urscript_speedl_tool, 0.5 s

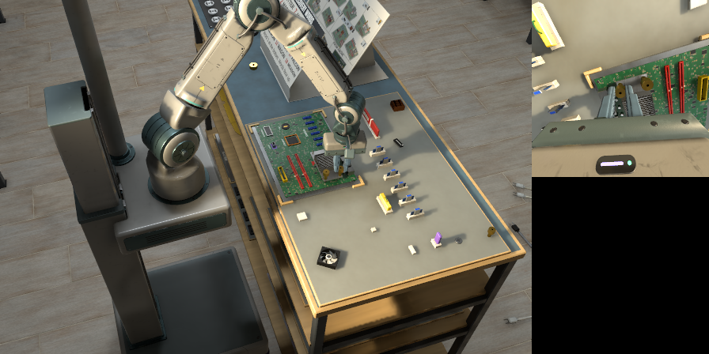R 207 1183 1077, 0 100 1, -100 0 -9, 16. Base. Camera 1257, 0 75 66, 100 1 0

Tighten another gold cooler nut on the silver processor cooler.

speedl(in_tool([0.000, 0.000, 0.000, 0.00, -0.01, 2.24]), a=5)
rq_move(255)
set_base([0.000, 0.000, 0.000])
